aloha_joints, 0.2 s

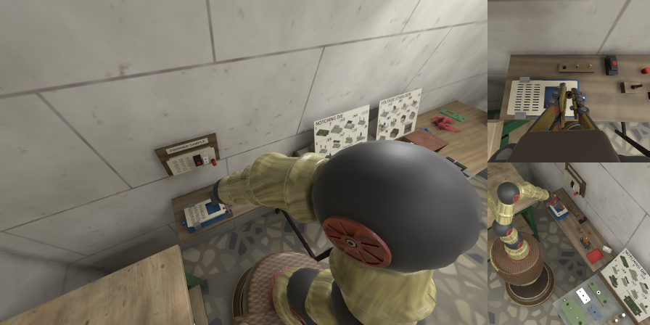R joints -34 -7 25 127 -43 10 56, 443 244 1018, 44 15 -89, 33 -95 0, 11. Torso joints 230. Camera 50 182 1718, 64 -10 -76, -15 -99 0
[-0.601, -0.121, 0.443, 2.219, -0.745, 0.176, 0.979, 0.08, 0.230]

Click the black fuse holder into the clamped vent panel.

[-0.597, -0.169, 0.444, 2.286, -0.733, 0.157, 0.951, 0.00, 0.230]
